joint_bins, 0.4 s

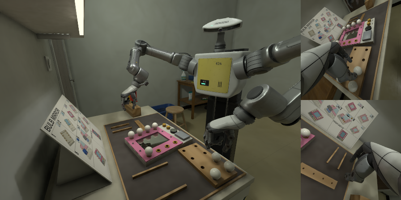R joints 105 75 -115 114 -120 53 -92, 591 -301 121, 0 0 -100, 97 -24 0, 25, tips 14 22 134, 16 79 135, 7 47 80, -11 43 71. L joints 108 77 -145 120 2 5 83, 532 249 87, 1 -1 -100, -52 85 -1, 24, tips 14 -22 134, 17 -79 135, 7 -47 80, -11 -44 71. Torso joints 685. Base. Camera 1000 444 426, -59 -75 -29, -78 63 -5

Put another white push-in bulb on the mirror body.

128 128 128 129 128 128 128 62 128 128 128 128 128 128 128 128 128 128 128 128 128 128 127 129 128 127 128 60 128 128 128 128 128 128 128 128 128 128 128 128 128 128 128 128
